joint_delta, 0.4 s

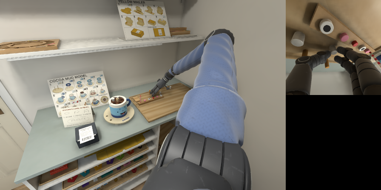R joints -3 108 -50 72 0 46 15, 533 -1022 39, 52 24 -82, -7 97 24, 12, tips 0 -18 177, 15 19 179, -15 13 178. Torso joints 726. Base. Head -60 32. Camera 98 -89 664, 43 -73 -53, -86 -51 0

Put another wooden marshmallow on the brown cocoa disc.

R500500500500500500500494t500504498i500496498m500495499 B500500500
